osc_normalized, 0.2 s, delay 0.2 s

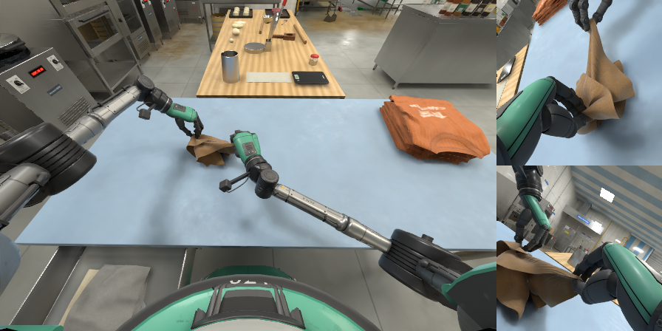R 528 46 913, 68 29 -67, 64 21 74, 0, tips 16 44 122, 21 57 125, 4 55 124, -12 52 122, -28 55 110. L 613 220 878, -1 -3 -100, -15 99 -3, 0, tips 16 -43 123, 21 -59 125, 4 -57 124, -13 -53 122, -28 -54 109. Base. Head 0 48. Camera 113 0 1334, 61 0 -80, 0 -100 0

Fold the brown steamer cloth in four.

[0.016, 0.027, 0.000, 0.003, 0.005, 0.021, 1.00, 0.000, 0.000, 0.000, 0.000, 0.000, 0.000, 0.000, 0.000, 0.000, 0.000, 0.000, 0.000, 0.000, 0.000, 0.000, 0.014, 0.025, -0.022, -0.022, 0.006, 0.012, 1.00, 0.000, 0.000, 0.000, 0.000, 0.000, 0.000, 0.000, 0.000, 0.000, 0.000, 0.000, 0.000, 0.000, 0.000, 0.000, 0.000, 0.000, 0.000, 0.000, 0.000]
